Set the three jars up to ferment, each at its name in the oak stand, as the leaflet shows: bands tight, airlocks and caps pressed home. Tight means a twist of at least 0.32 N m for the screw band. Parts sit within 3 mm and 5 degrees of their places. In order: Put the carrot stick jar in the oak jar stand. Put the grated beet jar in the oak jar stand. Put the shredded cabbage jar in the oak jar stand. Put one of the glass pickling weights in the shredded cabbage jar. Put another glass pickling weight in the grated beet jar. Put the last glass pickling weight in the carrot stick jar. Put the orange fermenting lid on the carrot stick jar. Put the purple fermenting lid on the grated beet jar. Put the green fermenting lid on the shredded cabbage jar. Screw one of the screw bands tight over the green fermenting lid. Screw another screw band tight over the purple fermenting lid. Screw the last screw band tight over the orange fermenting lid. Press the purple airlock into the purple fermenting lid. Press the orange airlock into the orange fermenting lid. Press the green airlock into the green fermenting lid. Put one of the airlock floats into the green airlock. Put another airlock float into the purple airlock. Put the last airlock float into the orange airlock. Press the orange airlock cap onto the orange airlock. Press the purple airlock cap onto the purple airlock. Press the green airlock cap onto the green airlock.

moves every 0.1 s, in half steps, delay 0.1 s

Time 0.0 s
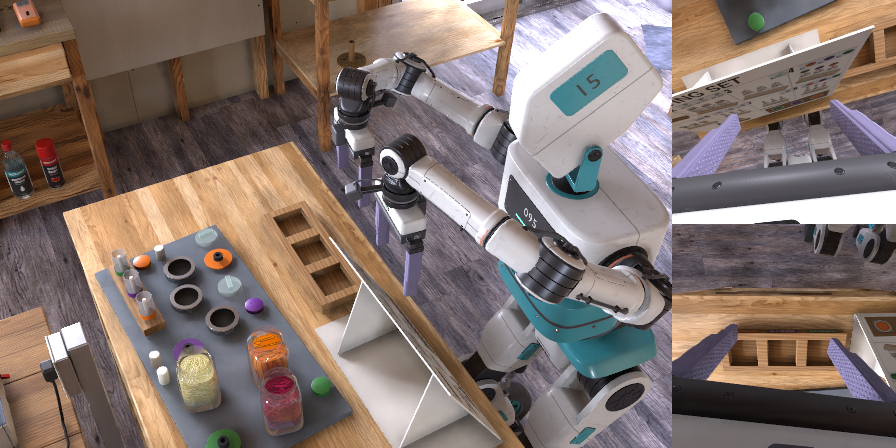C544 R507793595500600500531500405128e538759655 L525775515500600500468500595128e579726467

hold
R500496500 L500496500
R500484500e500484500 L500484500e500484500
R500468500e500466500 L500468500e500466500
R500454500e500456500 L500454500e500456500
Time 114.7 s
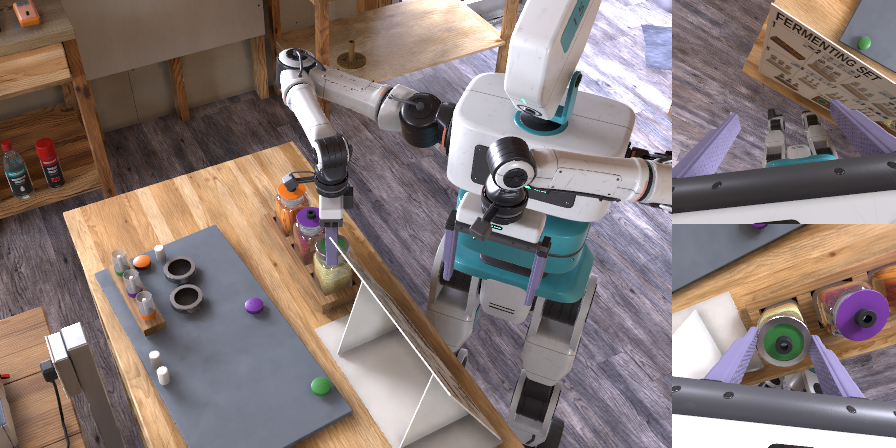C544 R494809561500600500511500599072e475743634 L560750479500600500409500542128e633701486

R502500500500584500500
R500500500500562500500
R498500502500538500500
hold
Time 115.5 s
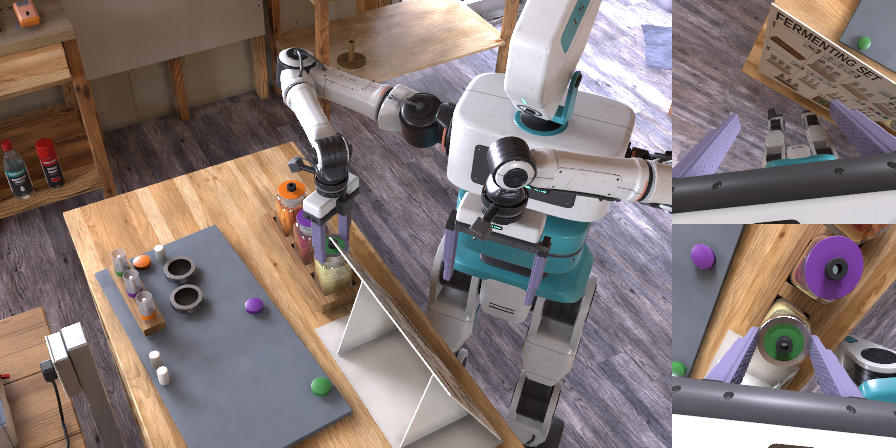C544 R495809561500600500564500577070e476742634 L560750479500600500409500542128e633701486

R500500500500526500500
R500500500500526500500
R500500502500520500500
R500500500500512500500
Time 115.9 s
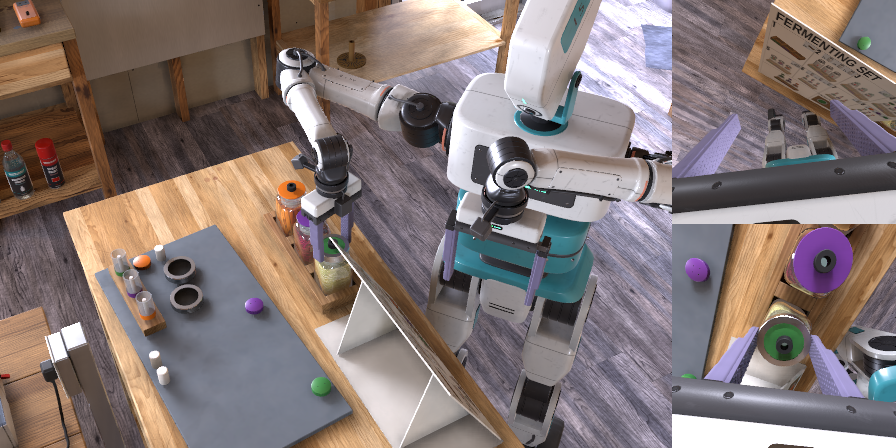C544 R495809561500600500574500567071e475742634 L560750479500600500409500542128e633701486

hold
hold
R500500502500502500500
R500500502500494500500
R500500502500488500500
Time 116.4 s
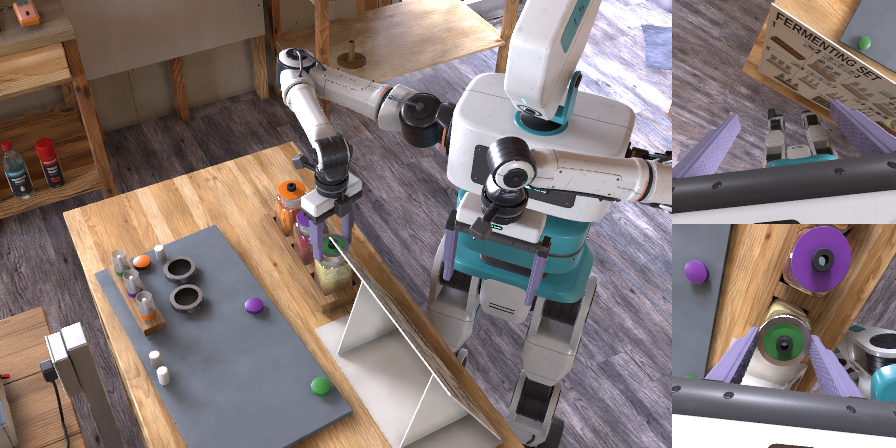C544 R495809561500600500575500566071e475742634 L560750479500600500409500542128e633701486

R500500500500486500515
R500500500500490500500
hold
hold
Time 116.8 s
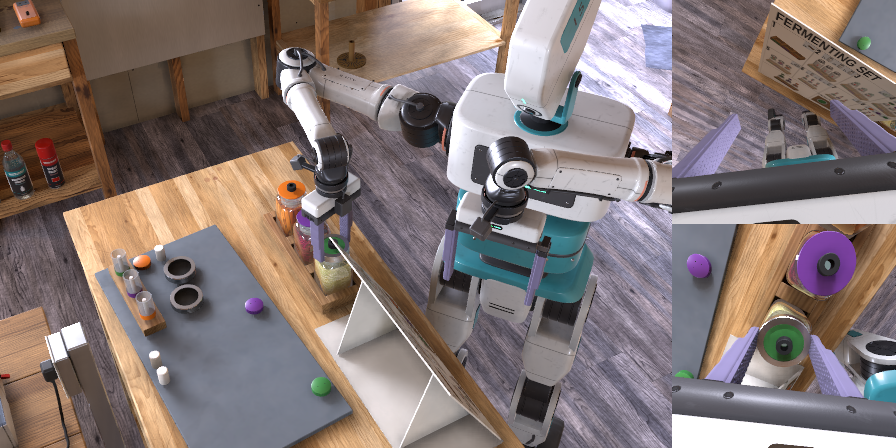C544 R494809561500600500570500572070e476742634 L560750479500600500409500542128e633701486

hold
hold
hold
R500490500
R500478500
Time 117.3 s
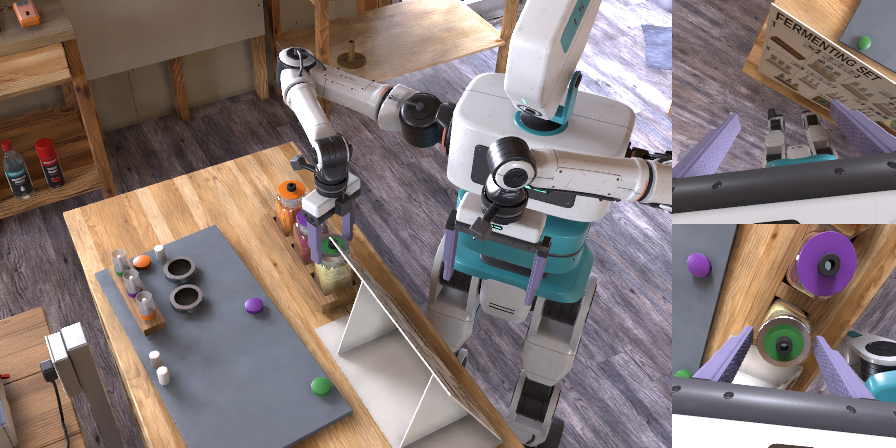C544 R494809561500600500569500572086e476742634 L560750479500600500409500542128e633701486

R500462498
R498450500500496500500
R488452499500480500500
R474462496500462500500
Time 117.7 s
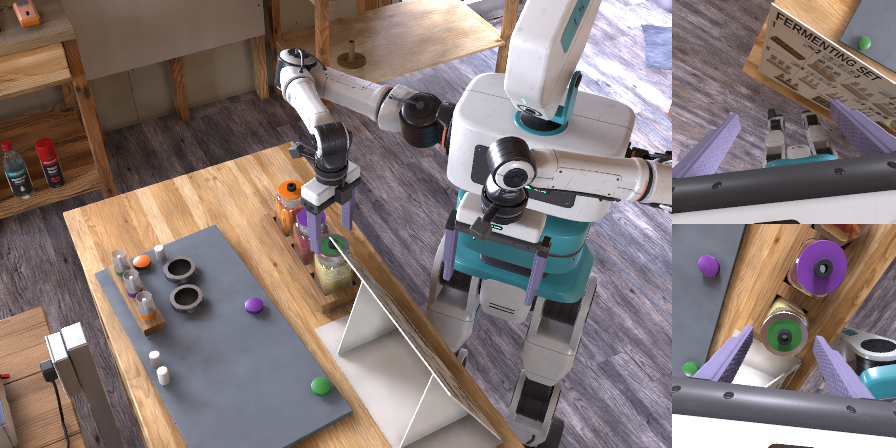C544 R494800561500600500567501574086e475742634 L560750479500600500409500542128e633701486

R452482493502450500500
R432500490502444500506
R419512487500440500500
R411520487500436500500
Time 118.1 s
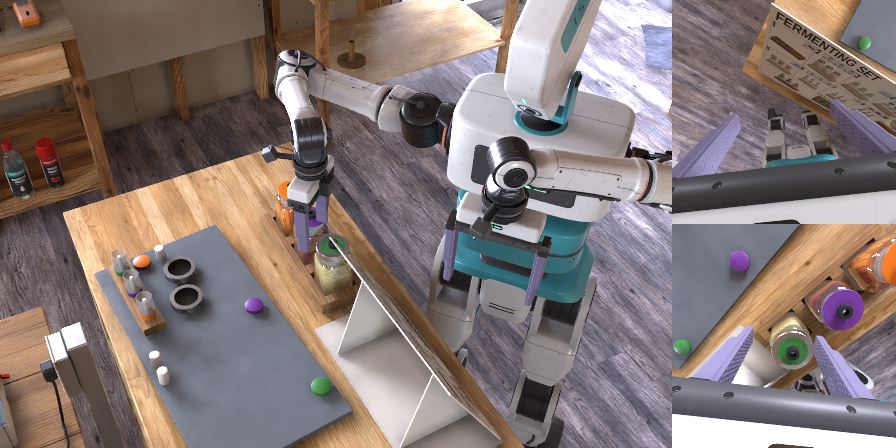C544 R482797559500600500534500594089e475743633 L560750479500600500409500542128e633701486

R411532489500434502500
R413540489498434502500
R415544489498434502500
R415544487500434502500
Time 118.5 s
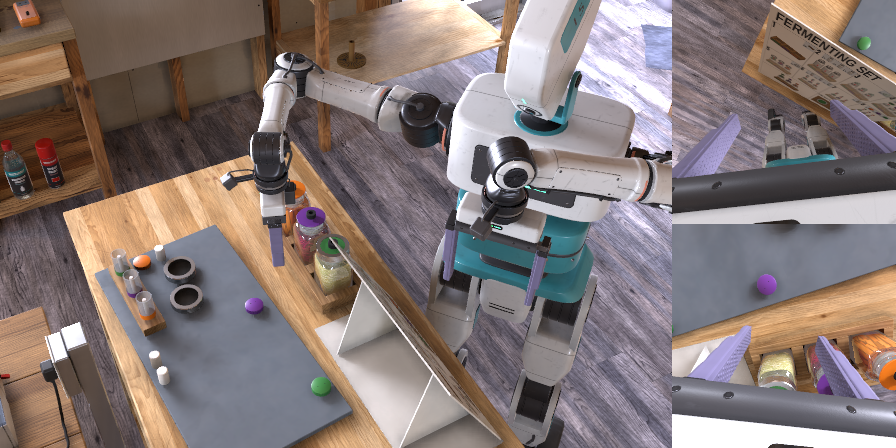C544 R463804557501600500485500599092e474743631 L560750479500600500409500542128e633701486

R413546487500434504500
R413546487498434504500
R413546489498434502500
R413544489500434502500
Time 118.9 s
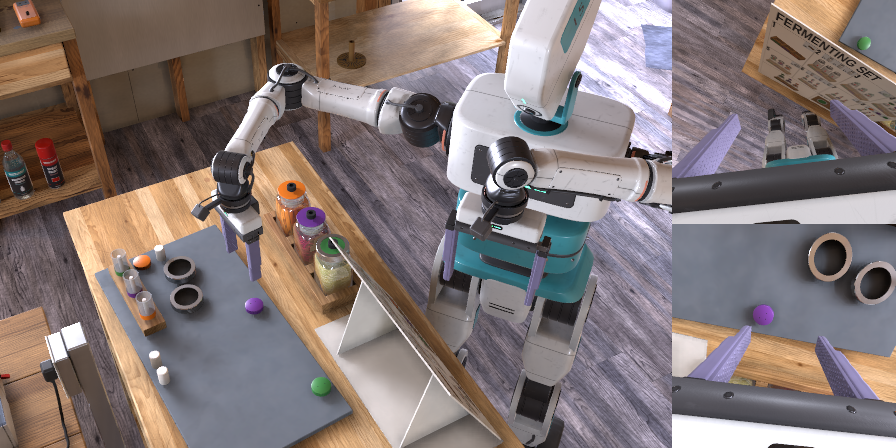C544 R444814554501600500439501579092e471747625 L560750479500600500409500542128e633701486

R413544487500434504500
R415546487500434502500
R415546487500434502500e487522445
R417542487498436504500
